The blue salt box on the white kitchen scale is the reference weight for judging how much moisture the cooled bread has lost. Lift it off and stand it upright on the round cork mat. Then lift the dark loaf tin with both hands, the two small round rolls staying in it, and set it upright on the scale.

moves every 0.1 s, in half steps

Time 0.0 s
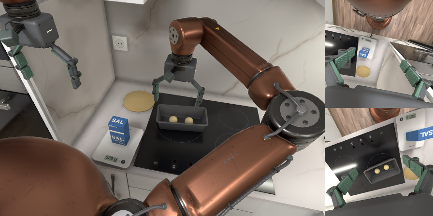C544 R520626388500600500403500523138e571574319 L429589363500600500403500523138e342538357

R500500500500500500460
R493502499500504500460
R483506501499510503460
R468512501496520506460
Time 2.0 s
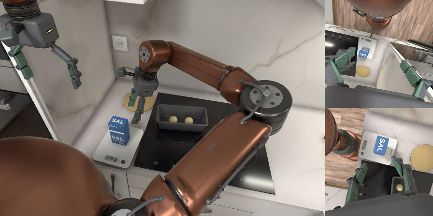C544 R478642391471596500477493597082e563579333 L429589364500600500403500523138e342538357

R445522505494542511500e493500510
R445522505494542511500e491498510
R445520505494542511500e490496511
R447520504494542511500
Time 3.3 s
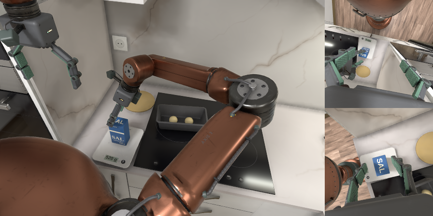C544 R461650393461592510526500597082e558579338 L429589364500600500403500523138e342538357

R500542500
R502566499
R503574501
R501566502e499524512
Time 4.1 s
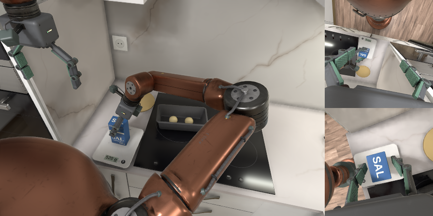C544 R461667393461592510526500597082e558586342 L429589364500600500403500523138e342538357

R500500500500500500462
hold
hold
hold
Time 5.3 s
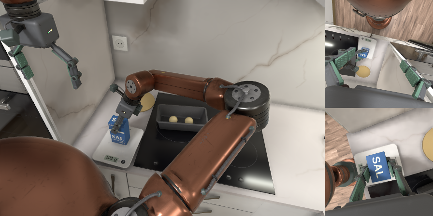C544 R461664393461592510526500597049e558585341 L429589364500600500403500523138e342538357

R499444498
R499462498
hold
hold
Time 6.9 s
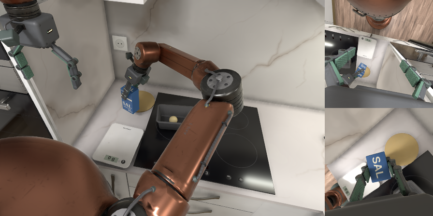C544 R469654437467592523560501580049e545584352 L429589364500600500403500523138e342538357

R526514628502534499500
R525520627504534498500
R524526618504532498500
R521532602504528498500
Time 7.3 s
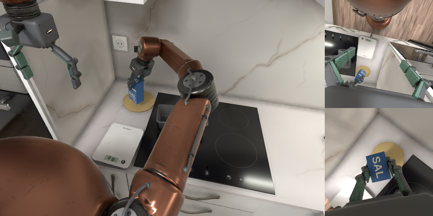C544 R474659459473592529574501567049e532591361 L429589364500600500403500523138e342538357

R514542570502520499500
R508550538
R504544514
R503532501502502499500
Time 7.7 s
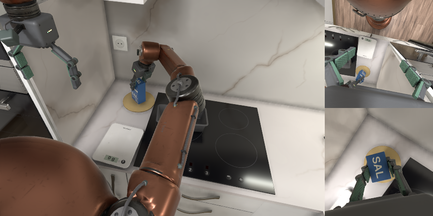C544 R475668467475592531579500562049e524599365 L429589364500600500403500523138e342538357

R502514499
hold
hold
hold
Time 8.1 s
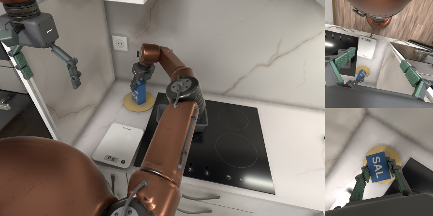C544 R475669467475592532579500561049e524600365 L429589364500600500403500523138e342538357

R499500498500500500522
hold
hold
hold
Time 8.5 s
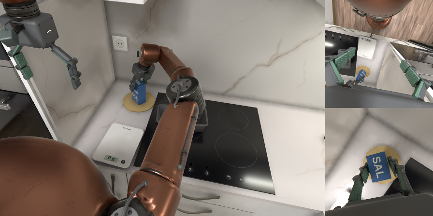C544 R475669467475592532579500561064e524600365 L429589363500600500403500523138e342538357

hold
hold
R499498498 L500500496500500500460
R500488500 L505500481500496500460
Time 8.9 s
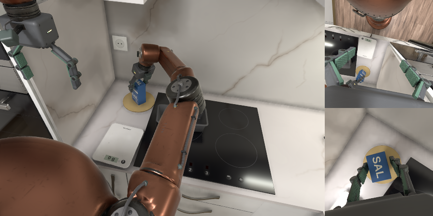C544 R475669467475592532579500561071e524600365 L429589363500600500403500523137e342538357

R500474500 L508502459502490499460
R502452499 L519508430504482500460
R501436497 L529512408506472499460
R501428497 L543520409506464499460
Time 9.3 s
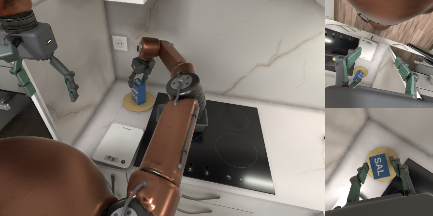C544 R475660467475592532579500561071e524596365 L433590351500600503400500510105e344534353

R505432496500500500467 L551524423506460499460e554468483
R516448493498502501500 L559528450506456499460e565476500
R534468487496506502500 L564530472506456499460e574486513
R554486478494510501500 L568534492505456498460e575488511
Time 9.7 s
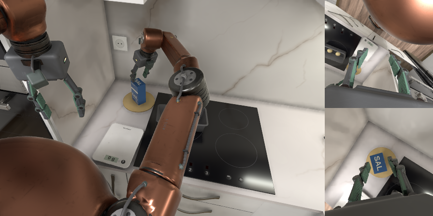C544 R479652465476592531580501560056e526591364 L444596342499600507401500483069e355529351

R570498471492514501500 L569536502505456498465e576486504
R581504466490516502500 L571538517507456497500
R587508464490516502500 L571540528508456499500
R588510461487518501500 L572544538508456499500
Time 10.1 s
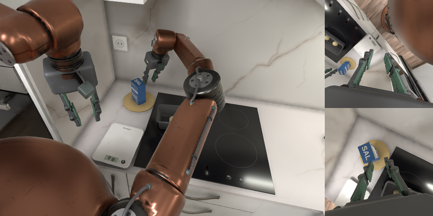C544 R493652459478593528586505551038e535589359 L457603345496599511410502456038e370526352

R588510461487518501500e548488470 L573546546508456499500
R589510463487518501500 L574548555509456496500
R589508463489518500500 L575552561509456496500
R588510461487518501500 L576556569510456498500
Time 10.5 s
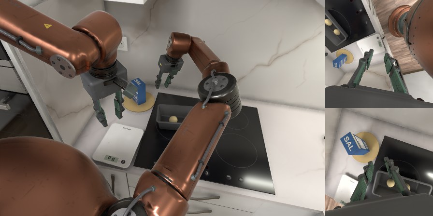C544 R509654452480595524591509540038e544588353 L470612355493599514426505433038e386526352

R589512463487520501500 L577560575508458499500e596522504
R589512463487520501500 L577562580508458499500e598522494
R589512463487520501500 L573566581508458499500e598528494
R586510462487518501500 L571566582510460498500e597538501
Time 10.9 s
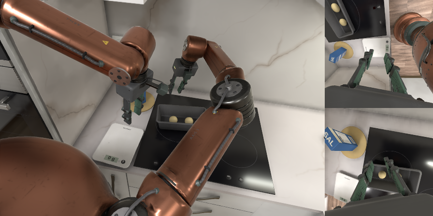C544 R526656446482596519595513528038e552588348 L484624369489598516446507416038e404531352

R586512462487518501500 L570570585510462498500e593550512
R587514464487520501500 L568572586509464496500e589560518
R589516463487520501500 L566576585507466497500e585570519
R588516461487520501500 L562578582507468497500e583578520
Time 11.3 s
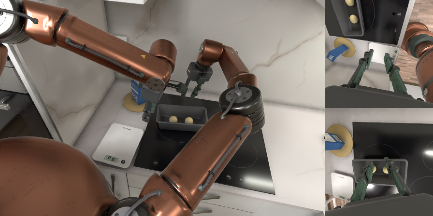C544 R542659439483597514598515515038e557590344 L497637385485597517467512406038e421542355

R586514462487520501500 L561580583508470499500e581586519
R585514465488520503500 L557584580508472499500e579594520
R583518465489518500500 L554586579506472499500e574604515
R575518467489516500500 L548586573505476498500
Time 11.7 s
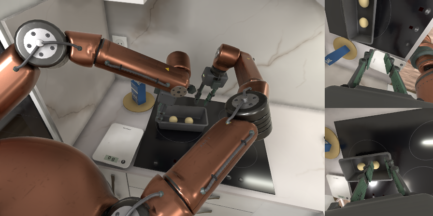C544 R558662433483598509598517502038e561592340 L507652399482597517485515402038e436559359

R562516473491514500500 L544582566505480498500
R546512480494510501500 L531566550505484498500
R531508486496508500500 L520546535504490498500
L511524519
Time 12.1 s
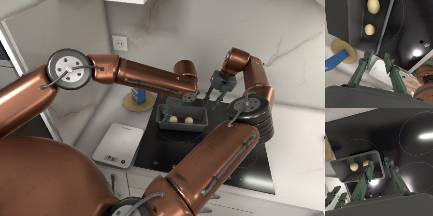C544 R566665429483598506598518495038e563594339 L513664407481597517495517402038e446577361

R505500496
hold
hold
hold
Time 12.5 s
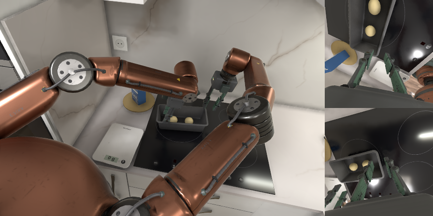C544 R566665429483598506598517494038e563595339 L513664408481597518494517402038e446579361

R496514500 L496516502
R492532501 L496532506
R487550501 L493552510
R488556503 L494558511e504530509
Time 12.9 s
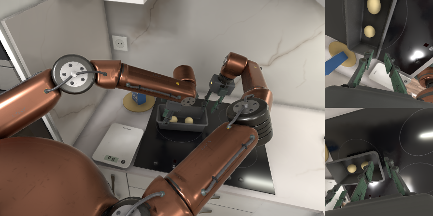C544 R565671429483598506598517494038e563597339 L513671409481597518495517402038e446581362

R490550502 L495554509e507526501
R491538500 L496540506e506520499
R493522499 L497522503e500512504
Le499504503
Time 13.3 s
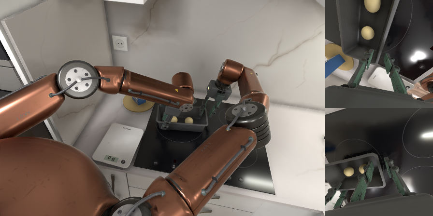C544 R564677430483598506598517494038e563600340 L512678410481597518494517402038e447586362

hold
R497500499500498500462 L497500499500498500462
R500498500 L499498498
hold
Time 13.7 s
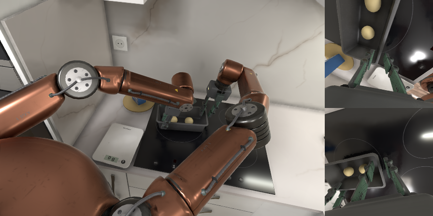C544 R564678430483598506598517495031e563600340 L512678410481597518495517402030e447586362

hold
hold
hold
hold
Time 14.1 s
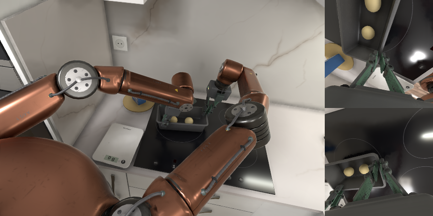C544 R564677430483598506598517495010e563600340 L512677410481597518495517402010e447586362

hold
hold
hold
R500496500 L500498500
R500488500 L500488500
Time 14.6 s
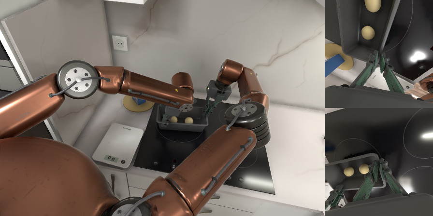C544 R564677430483598506598518495009e563600340 L512678410481597518495517402009e447586362

R500476500 L500476500
R498462501 L497462499
R497454499 L497456499
R497458499 L497458499502500499500
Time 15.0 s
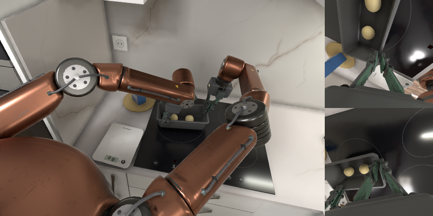C544 R564672430483598506598518495009e563598340 L512673410481597518495517402009e447583362

R499468498 L497468499
R500482500 L499480498
R500490500
hold
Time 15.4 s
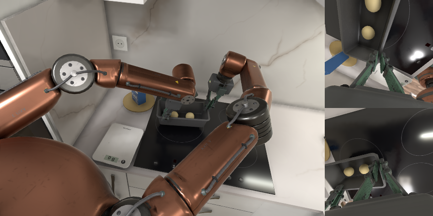C544 R564669430483598506598518495009e563596340 L512668410481597518495517402009e446581362

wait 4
L497496499
R497496499
hold
R500496500502502499500
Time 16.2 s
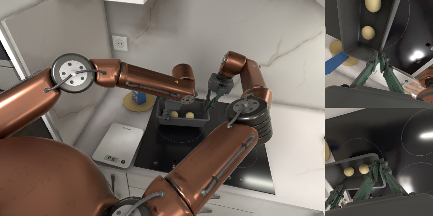C544 R564668430483598506598518495009e563596340 L512668410481597518495517402009e446581362

hold
hold
R485494491 L484494494500502500500
R469488483500504500500 L468488486e478448499
R443480470500506500500 L442480478500504500500e467412489
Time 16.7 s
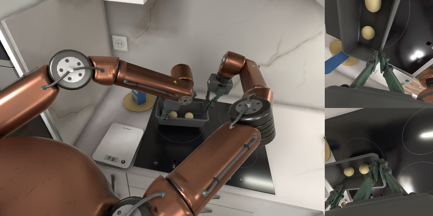C544 R562668429483598506598517494009e564594338 L510668410481597518494518402009e444577363

R424474461500506500500e520454461 L423474469500506500500e461392476
R407474452500508500500e520448456 L402474462500506500500e451380467
R394476444500508500500 L389476457499508503500e445384461
R388484440500508500500 L382482456499508503500e445396459
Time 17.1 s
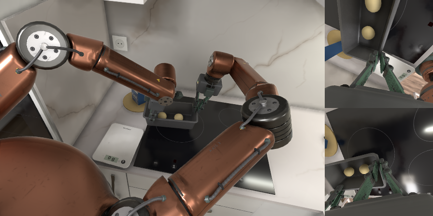C544 R547664421484598507598517490009e568586330 L494664404483597519490518402009e435556357

R386490441501508502500 L381488454499508503500e446410458
R386496441498508501500 L381496454499508503500e450422456
R388500440498508501500 L383500453499508503500e455432457
R386502441498508501500 L382504456500508504500e460440454
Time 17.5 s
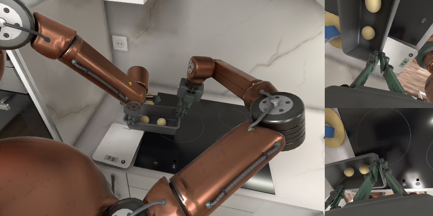C544 R526663410484598508597517485009e569580325 L473664396485597520485518403009e425540349

R386506441500508500500 L382506456500508504500e466448454
R386510441498508501500 L382512456500508504500e474456450
R389516442498508501500 L387516456500506504500e486464449
R398520447498508501500 L395522461501506506500e499476452
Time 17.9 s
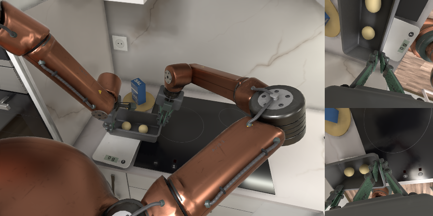C544 R506665399484598509596517480009e567576326 L452666388486597521480518404009e419530340

R413524456498506501500 L409524468501506506500e513488455
R440530468498504501500 L438530477e531504467
R466534482 L466534487e545516478
R488530492 L487532495e545522489
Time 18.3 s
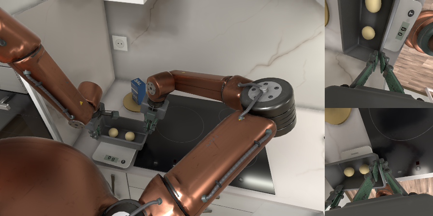C544 R493671393484598510596517477009e563575331 L439671383486597521477518404009e422529333

R497524497 L495526498e537522495
R497512499 L497516499
R497502499500500500500 L497506499
hold
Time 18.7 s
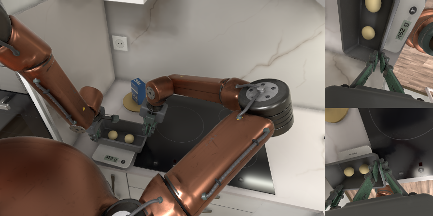C544 R493674392484598510596518477009e563576332 L439674383485597522477518404009e427531332

hold
hold
R499500498497500499527 L500504500498500501527
hold
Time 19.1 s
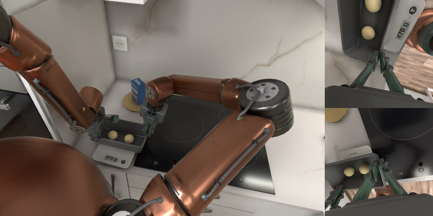C544 R493674392484598510596518477010e563577332 L439674383485597521477518404011e427532332

hold
hold
L499498498
hold
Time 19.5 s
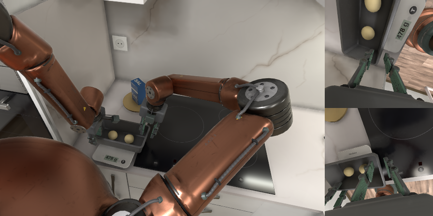C544 R493674392484598509596517477037e563577332 L439675383485597521477517404036e427532333

R502488499 L499488498
R505468498 L500470496
R507440497500500500534 L500442491502500499534
R507416497 L499416487
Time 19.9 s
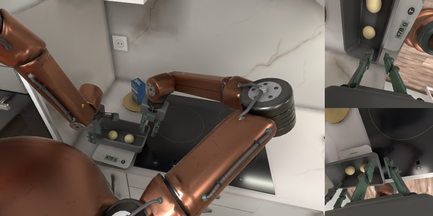C544 R494669392484598509596517477037e564575330 L439670382485597521477517404037e422529332

R505412498 L500412489
R502426499 L499426494
R500452500500500500500 L499452498
R500476500
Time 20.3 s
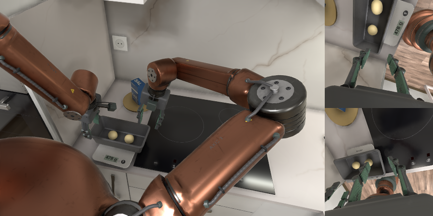C544 R494656392484598509596517477067e564570326 L439656381485597522477518404066e409521330

L500492500
hold
hold
hold
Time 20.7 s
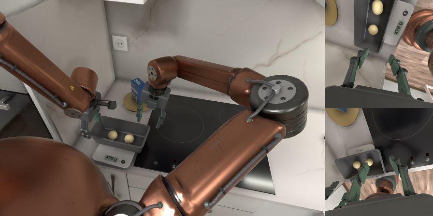C544 R495655392484598509596517477071e564570325 L439655381485596522477518404070e408521330

L500500500
hold
hold
hold
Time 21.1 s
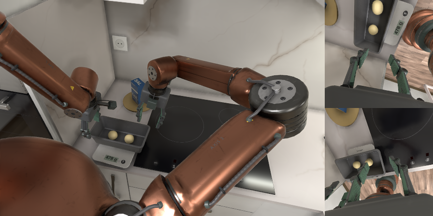C544 R495655392484598509596517477071e564570325 L439655381485596522477518404070e408521330

hold
hold
hold
hold
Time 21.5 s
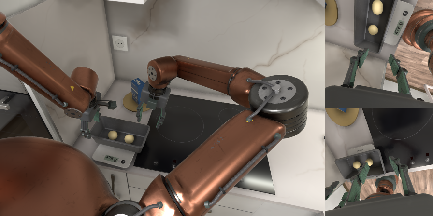C544 R495655392484598509596517477071e564570325 L439655381485596522477518404070e408521330

done
